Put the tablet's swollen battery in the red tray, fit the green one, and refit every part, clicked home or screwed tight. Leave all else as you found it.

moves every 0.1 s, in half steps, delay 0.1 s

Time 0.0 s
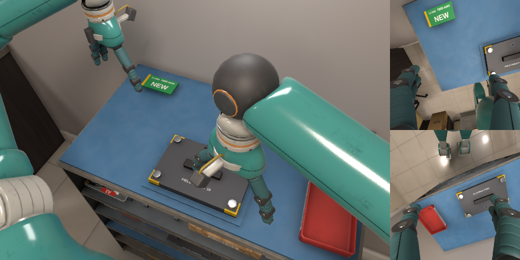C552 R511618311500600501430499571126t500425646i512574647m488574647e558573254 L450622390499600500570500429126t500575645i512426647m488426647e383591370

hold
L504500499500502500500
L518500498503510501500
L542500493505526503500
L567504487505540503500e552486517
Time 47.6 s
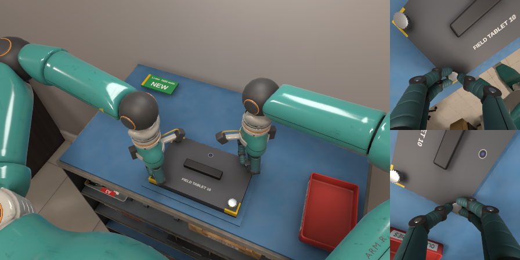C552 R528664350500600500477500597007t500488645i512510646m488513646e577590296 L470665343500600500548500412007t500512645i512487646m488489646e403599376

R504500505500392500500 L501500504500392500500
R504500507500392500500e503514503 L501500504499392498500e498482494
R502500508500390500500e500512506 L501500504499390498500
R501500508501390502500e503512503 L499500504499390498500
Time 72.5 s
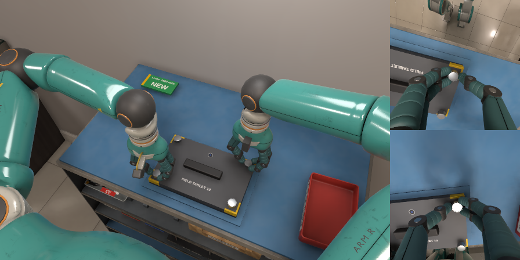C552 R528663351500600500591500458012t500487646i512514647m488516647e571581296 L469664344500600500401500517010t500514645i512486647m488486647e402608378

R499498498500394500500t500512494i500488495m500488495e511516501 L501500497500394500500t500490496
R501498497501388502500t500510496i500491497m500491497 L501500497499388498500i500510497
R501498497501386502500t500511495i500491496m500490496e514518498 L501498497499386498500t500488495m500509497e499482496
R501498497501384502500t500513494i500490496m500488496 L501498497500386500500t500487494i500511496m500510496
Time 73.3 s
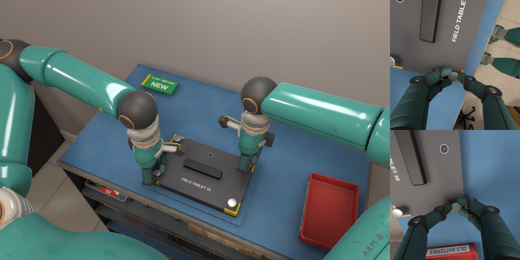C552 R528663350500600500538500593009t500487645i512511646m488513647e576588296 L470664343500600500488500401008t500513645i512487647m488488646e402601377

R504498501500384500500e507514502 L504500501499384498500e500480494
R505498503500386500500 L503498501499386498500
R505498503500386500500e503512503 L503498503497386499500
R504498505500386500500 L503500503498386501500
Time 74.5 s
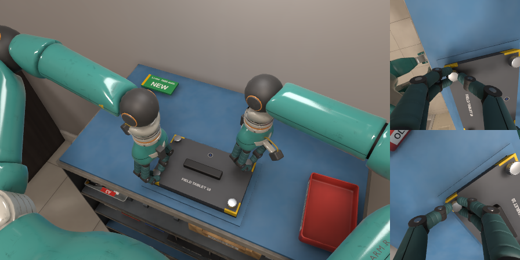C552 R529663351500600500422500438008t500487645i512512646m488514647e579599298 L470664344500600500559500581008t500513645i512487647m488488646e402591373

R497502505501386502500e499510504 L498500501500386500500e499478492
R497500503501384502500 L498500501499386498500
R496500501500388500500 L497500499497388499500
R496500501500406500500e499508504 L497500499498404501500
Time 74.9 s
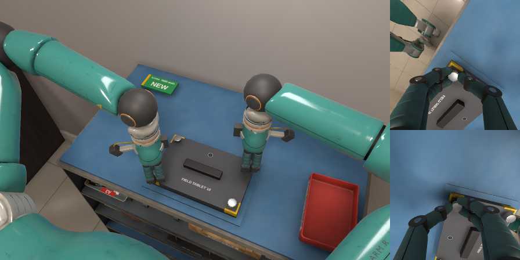C552 R528663352500600500498500400008t500487645i512512646m488514647e580602298 L470664345500600501476500597008t500513645i512487647m488488646e401587371

R498500501500428500500 L498500501500428500500
R498500501502458499500 L500500500500460500500
R498502501500486500500t500511494i500491496m500489495 L500500500500486500500
Rt500509496i500493497m500491496 L500500500
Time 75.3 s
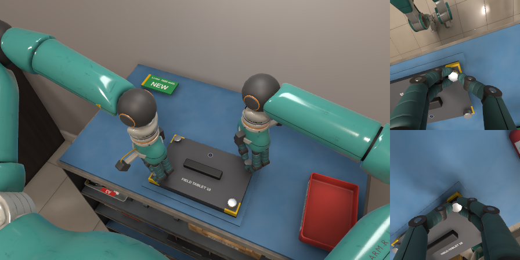C552 R528663352501600500550500414008t500487645i512512646m488514647e580603299 L469664344500600500429500570008t500513645i512487647m488488646e402586371

Rt500510495i500491496m500490495
Rt500508496i500493497m500492497 Lt500489495i500509496m500508497
Rt500503499i500497499m500497499 Lt500496499i500503499m500503499
Rt500499500i500501500m500501500 Lt500501500i500499500m500499500
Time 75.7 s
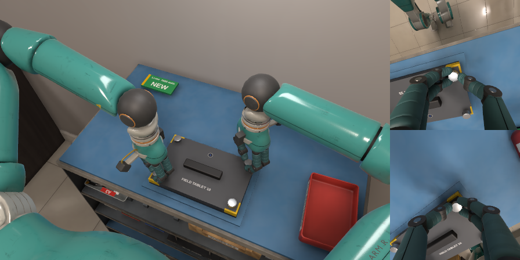C552 R528663352500600500551499414009t500487645i512512646m488514646e580603299 L469664344500600500428500569008t500513645i512487647m488488646e402586371

Rt500498500i500502500m500502500 Lt500502500i500498500m500498500
Rt500497500i500503500m500503500 Lt500503500i500497500m500497500
Rt500496500i500504500m500504500 Lt500504500i500496500m500496500
Rt500494500i500508500m500506500 Lt500506500i500494500m500493500
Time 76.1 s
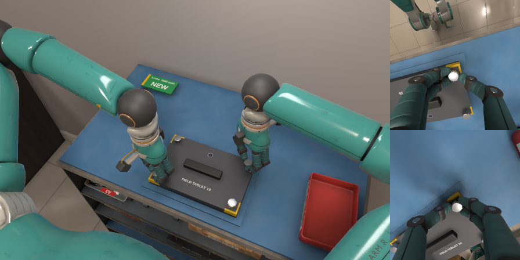C552 R528663352500600500551500414014t500485645i512514646m488517647e580603299 L469664345500600500428500569013t500516645i512484647m488486646e402586371

Rm500504500
Rt500496501i500504500m500502500 Li500497500m500496500
hold
hold
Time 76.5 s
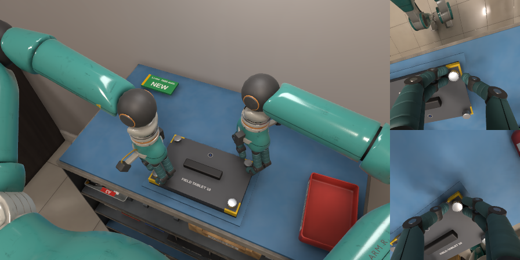C552 R528663352500600500551500414026t500478646i512521646m488522647e580603299 L469664344500600500428500569025t500521645i512479647m488479646e402586371

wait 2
R502498499 L500498500
R500494500t500498500i500502500m500501500 L500494500
R496480499500504500500 L497480503500506500500
R487470498500510500500 L490470509500518500500t500497500i500505499m500504500
R463476495500536500500m500501500e481478513 L475478525500546500500t500496500e458502493
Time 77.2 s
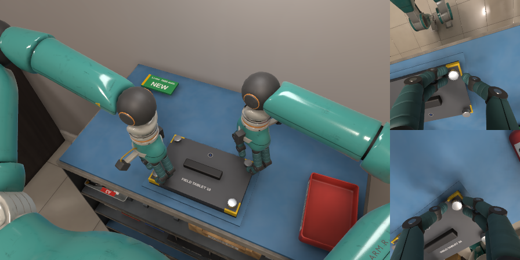C552 R528661352500600500550500413028t500477646i512523647m488522647e579603299 L469662345500600500429500571025t500522645i512479647m488479646e401585370

R436490491500564500500e469476527 L460492540500574500500t500496500i500505500m500504500e441516494
R418498489500578500500e459480536 L450500548500592500500t500496500i500504500m500505500e432524493
R412500489500584500500e452480541 L449500550501598502500t500496500i500504500e434540496
R423502489500578500500e453480536 L453500549503592501500t500496500i500504500m500505500e442544496
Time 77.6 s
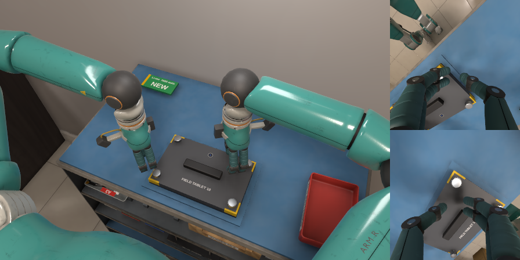C552 R515658350500600500511500401030t500476646i512523647m488523647e573598304 L461659352501600500472501596016t500517645i512484647m488483646e388588369

R436504491500566500500 L459502543503582501500t500497499i500503499m500502499e451528491
R456510493500546500500 L468502531501564502500t500499500i500502500m500502500e465510488
R475518495498524501500 L480500521501544502500t500496499i500503499m500503499e479506492
R491522499498510501500 L491500511500524500500t500500501i500500501m500501501
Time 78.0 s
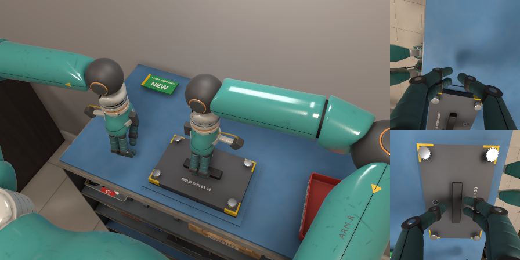C552 R501659348501600500463501407030t500476646i512523647m488523647e564594311 L452659362500600500532500595009t500513645i512488646m488487646e377594367

R497526499t500504500i500497500m500496500 Lt500496499i500503499m500503499
R497518499t500506500i500495500m500494500 L500500500t500501501i500499501m500499501
R500506500
Rt500501500i500495500m500494500 Lt500502501
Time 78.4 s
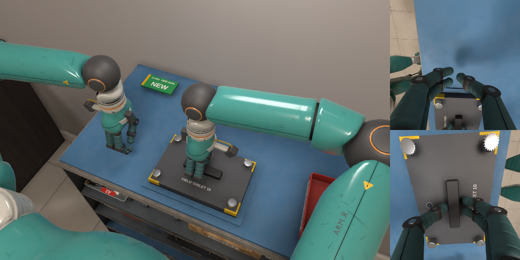C552 R499664348500600500458500409025t500479646i512521647m488520647e563597312 L451659363500600500542500591004t500511645i512489646m488489646e376595366

Ri500495500m500494500
Ri500495500m500494499
Ri500495500m500500499
Rt500504499i500498500m500497499
Rt500511496i500495497m500492497
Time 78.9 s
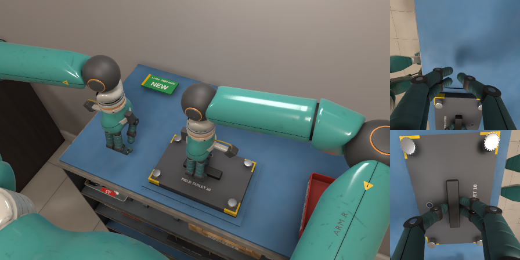C552 R499664348500600500459500409020t500479646i512515647m488516647e563597312 L451659363500600500542500591007t500513645i512488647m488488647e376595366

Rt500517493i500490495m500487495
Rt500519492i500487494m500485494
hold
Rm500486495
Rt500517493
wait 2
R500496500
hold
R500494500
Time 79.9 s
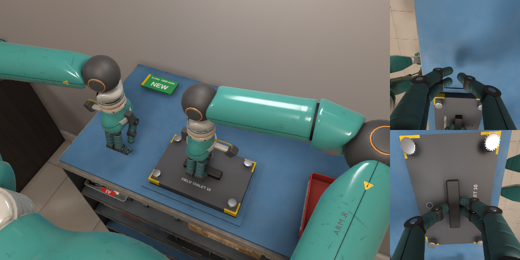C552 R499664348500600500459500409017t500481645i512515646m488515647e564597312 L451659363500600500542500591007t500513645i512488647m488488647e376595366

R500492500
R500490500
R500488500
R500482500
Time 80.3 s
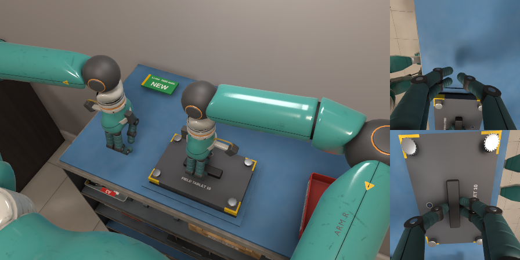C552 R499662348500600500459500409017t500481645i512515646m488515647e564596312 L451659363500600500542500591007t500513645i512488647m488488647e376595366

R500476500
R500476500
R500480500
R500486500
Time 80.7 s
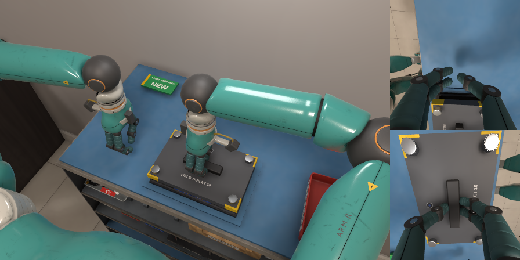C552 R499658348500600500459500409017t500481645i512515646m488514647e563594311 L451659363500600500542500591007t500513645i512488647m488488647e376595366

hold
hold
hold
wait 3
R521498506
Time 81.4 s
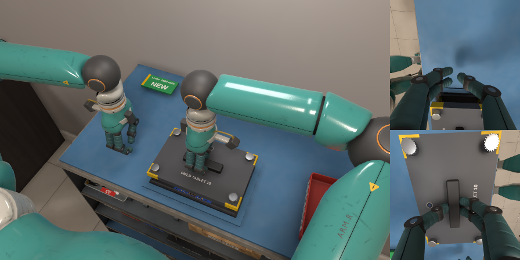C552 R499656348500600500459500409017t500481645i512515646m488514647e563593311 L451659363500600500542500591007t500513645i512488647m488488647e376595366

R545498510 L504500499
R573500516e541502466 L518500492
R591500521 L536500482
R602498524 L558502473
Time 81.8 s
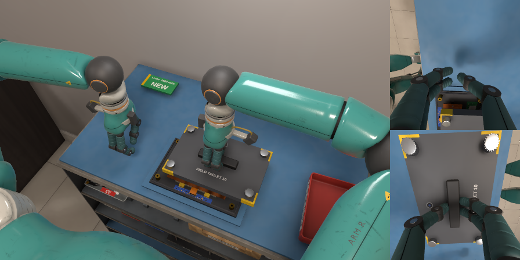C552 R511656351500600500459500409017t500481645i512515646m488514647e569594307 L454659362500600500542500591007t500513645i512488647m488488647e378595367

R609500525 L575502465
R609500525e539510458 L586502460
R609498524501500502500e532508462 L591502458
R607498524e527512468 L591500458
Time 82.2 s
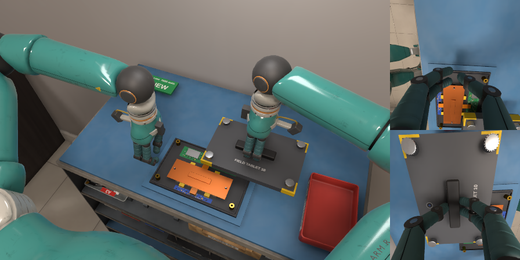C552 R535656356500600499459499409017t500481645i512515646m488514647e579597298 L471660354500600500542500591007t500513645i512488647m488488647e395593373

R607500526e521510474 L591502458
R607500526 L584502460
R607500524 L571502466
R602500524 L551500475
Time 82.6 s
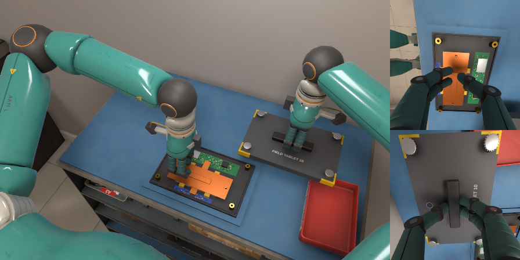C552 R560656362499600499459499409017t500481645i512515646m488514647e584600292 L490660345499600500542500591007t500513645i512488647m488488647e419592374

R593502522 L530500484
R569516518 L517500493
R541532510500500500500
R518538505e503514501 L502500499
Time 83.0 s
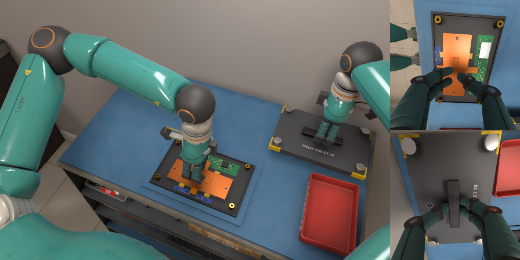C552 R578658366499600499459499409017t500481645i512515646m488514647e585603292 L496660342500600500542500591007t500513645i512488647m488488647e428592372

R505536503e502510499
R500524500e502506499 Le499496498
R500514500e502506499 L498500501
R500506500e501502497
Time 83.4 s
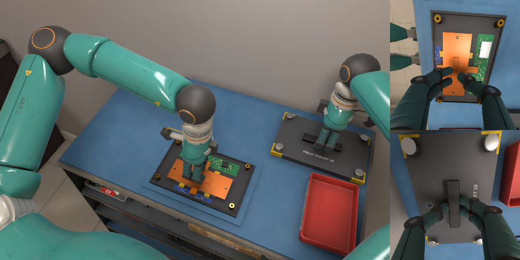C552 R579665366499600499459499409017t500481645i512515646m488514647e585606292 L496660342500600500542500591007t500513645i512488647m488488647e428592372

R500508500e500500500
R500504500
hold
hold
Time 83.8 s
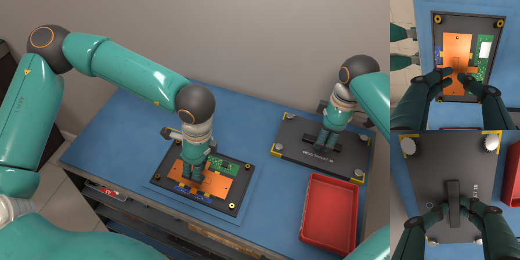C552 R579666366499600500459500409016t500481645i512515646m488515647e585606292 L496660342500600500542500591007t500513645i512488647m488488647e428591372

hold
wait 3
L500512500
L498522501
L498524501
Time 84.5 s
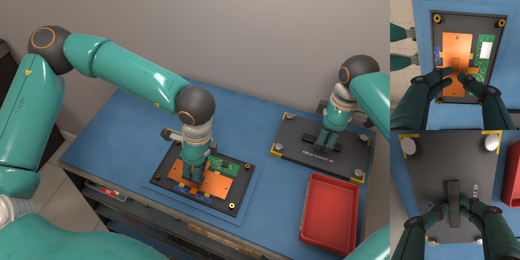C552 R579666366499600500459500409016t500481645i512515646m488515647e585606292 L496662342500600500542500591007t500513645i512488647m488488647e428592372

L500520500
L500514500
L500508500
L501504502
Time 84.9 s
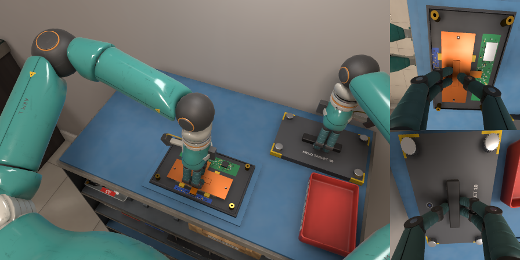C552 R579666366499600500459500409016t500481645i512515646m488515647e585606292 L496666342500600500542500591007t500513645i512488647m488488647e428594373

L501502502
hold
L500502500t500496500i500505500m500505500
Lt500495500
Lt500495500i500506500m500506500
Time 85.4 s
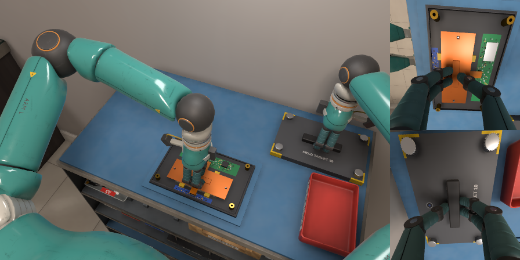C552 R579666366499600500459500409016t500481645i512515646m488515647e585606292 L496666342500600500542500591005t500511646i512490647m488490647e429594373

Lt500495500i500501500m500501500
Lt500496498i500504498m500504498
Lt500493497i500507497m500507497
Lt500493496i500508497m500508497
Lt500492496
Lt500491496i500508497m500508497
Lt500490496i500508497m500509497
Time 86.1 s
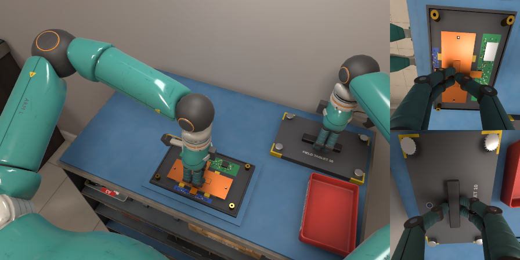C552 R579666366499600500459500409017t500481645i512515646m488515647e585606292 L496666342500600500542500591000t500507645i512493647m488493647e429594373

Lt500489495i500509496m500509496
Rt500513496i500491497m500489496
R500502500t500504499i500497499m500496499 L501502502
R500500500t500499500i500501500m500501500 L501498502
R500500500t500498500i500502500m500502500 L501492502
R499496498t500497500i500503500m500503500 L498484501
R499478498t500496500i500504500m500504500 L489476504
R494460494500504500500t500501500i500496501m500496500 L471472509
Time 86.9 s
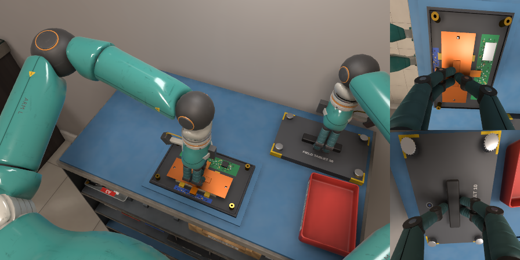C552 R579665366499600499459499409022t500478646i512517646m488517647e585606292 L496664342500600500542500591000t500508645i512493647m488493647e428594373

R469464476500526500500t500501500i500496501 L443482519
R446478457500552500500t500501500i500495500 L416494527e408494507
R429490443499570498500t500504499i500497499m500497499e514478460 L401500532e392500504
R418496434497580499500t500511497i500493497m500493497e511476463 L395500534e383504496
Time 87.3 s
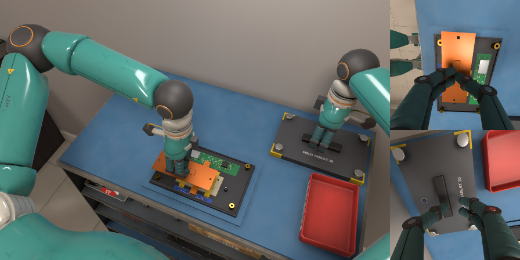C552 R573659361499600500441499419019t500478646i512515647m488514647e587602288 L484660346500600500542500591000t500508645i512493647m488493647e414592374

R415500431498584501500t500505500i500498500m500499500e508478468 L393500535e382510486
R415502431498584501500t500503501e506482473 L395502534e381510476
R414502429497584499500i500502501e501482483 L399502533
R415500431499582498500t500505498i500496498m500496498e496478489 L409502530
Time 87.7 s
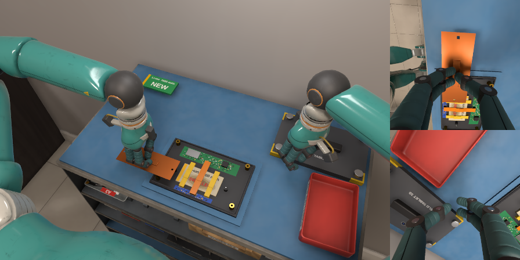C552 R554659346499600500405500469010t500484645i512512646m488511646e589597280 L460660354501600500542500591000t500508645i512493647m488493647e387593371

R420500436500578500500t500502500i500501500m500501500 L430516523
R429500443498570501500 L454530515
R448502458498554501500 L480538509
R466502473500536500500 L495536504
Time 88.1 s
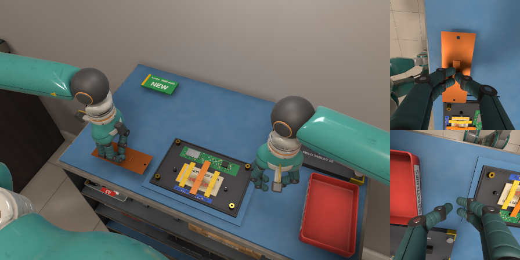C552 R536659332500600501403500526007t500487645i512511646m488511646e588593279 L445664359501600500542500591000t500508645i512493647m488493647e370597363

R483500487500518500500 L500526500
L500514500
R500500500 L500508500
L500506500
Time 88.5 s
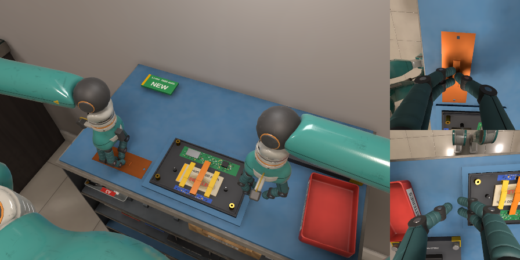C552 R531659328501600501409500542009t500486645i512513646m488512646e587592280 L444670359500600500542500591000t500508645i512493647m488493647e369599364

hold
hold
R482502510 L501502502t500491496i500507497m500507497
R464502518 L501500502t500497497i500502498m500502498
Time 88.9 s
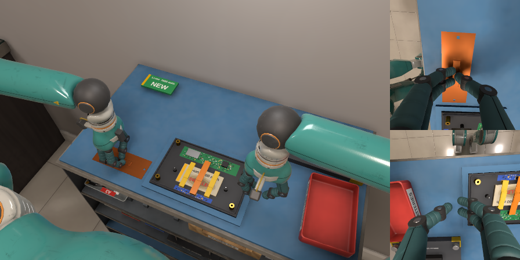C552 R531659328501600500409500542009t500486645i512513646m488512646e587592280 L444670359500600500542500591000t500508645i512493646m488493647e369599364

R444502529e466488557 L500500500t500504500i500496500m500496500
R428502536e453486570 L500496500
R417504542e442492580 L500476500t500514501i500486501m500486501
R415504542499500503500e438494575 L500454500t500520500i500481500m500481500
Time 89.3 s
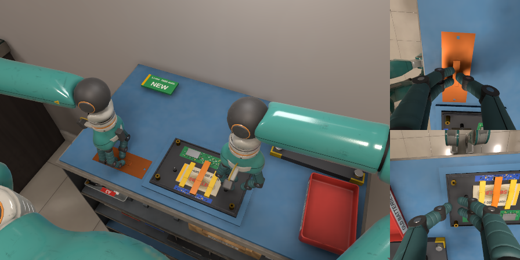C552 R517660335501600500409501542009t500486645i512513646m488512646e580590292 L444669359500600500542500591003t500511645i512490646m488490646e370599364

R420502539e439498566 L507450502500504500500t500525500i500475500m500475500
R431504533e444500554 L511460503500510500500t500526500i500473500m500473500
R451504524e459502536 L514476504501518502500t500527500i500472500m500472500
R470502516 L511490503501526502500t500527500i500471500m500471500
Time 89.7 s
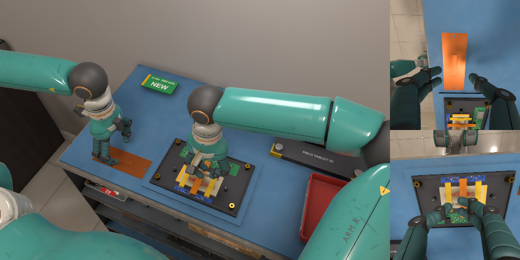C552 R501660343500600499409500542009t500486645i512513646m488512646e566589307 L445659360500600500547500588059t500539646i512463647m488463647e370596363

R484500509 L514494504501530502500t500529499i500472499m500472499
L514496504501530502500t500521500i500479500m500479500
R498500501 L516498503501530502500t500513500i500485499m500485499e518494509
R500500500 L516500505500528500500t500505500e517494507
